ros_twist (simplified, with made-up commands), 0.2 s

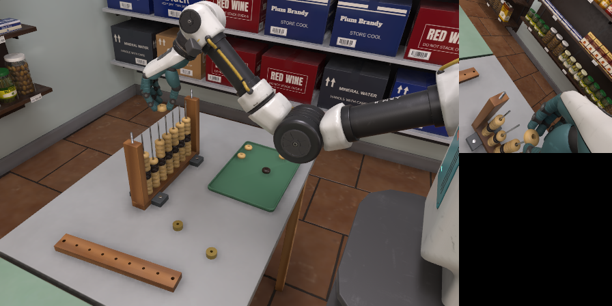R 645 -163 261, -1 0 -100, 89 45 -1, 18, tips 15 31 124, 21 64 126, 4 63 125, -13 57 121, -27 59 110. Base. Camera 165 441 650, 36 -74 -57, -88 -47 4

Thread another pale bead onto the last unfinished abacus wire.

twist: {linear: {x: 0.069, y: 0.081, z: -0.069}, angular: {x: -0.02, y: 0.00, z: -0.04}}
gripper: {position: 0.003}
thumb: {thumb_x: 0.000, thumb_y: 0.000, thumb_z: 0.000}
index: {index_x: 0.000, index_y: 0.000, index_z: 0.000}
middle: {middle_x: 0.000, middle_y: 0.000, middle_z: 0.000}
ring: {ring_x: 0.000, ring_y: 0.000, ring_z: 0.000}
little: {little_x: 0.000, little_y: 0.000, little_z: 0.000}
cmd_vel: {linear: {x: 0.000, y: 0.000}, angular: {z: 0.00}}
